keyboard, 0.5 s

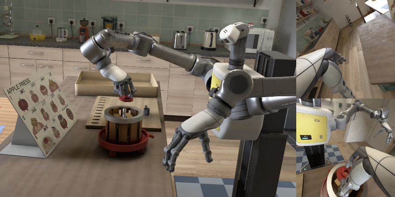R -66 401 1262, 24 93 27, 74 0 -67, 23, tips 15 21 123, 18 72 123, 7 48 68, -11 46 60. L 131 414 770, 0 100 0, 92 0 38, 104, tips 9 10 133, 25 -112 135, 6 -113 135, -11 -113 131. Camera 625, 2 31 95, 100 -6 0

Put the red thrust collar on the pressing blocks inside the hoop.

R> a3 f22 s19 q2 x15
